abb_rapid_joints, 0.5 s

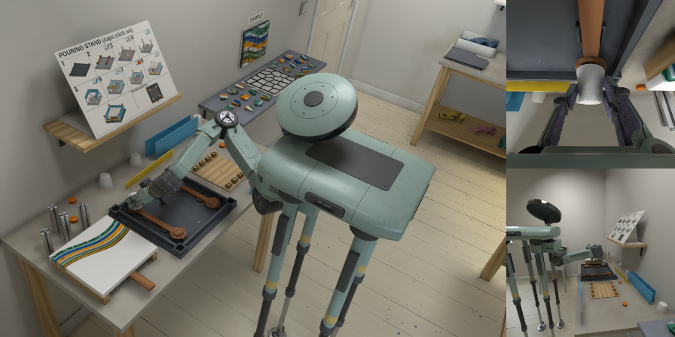R joints 30 107 -89 130 -118 90 -77, 685 212 902, 69 -2 -73, 1 100 -2, 42. Torso joints 610. Base. Camera -247 1093 2085, 36 -70 -62, -84 -53 11
MoveAbsJ [29.7,106.9,-88.5,130.4,-118.5,90.5,-76.8], vmax, fine, tool0;
g_MoveTo 42.3;
Set_torso [609.8];
Set_base [0.0,0.0,0.0];

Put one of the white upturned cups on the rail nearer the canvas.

MoveAbsJ [29.5,106.3,-90.1,130.7,-119.8,90.1,-75.9], vmax, fine, tool0;
g_MoveTo 39.7;
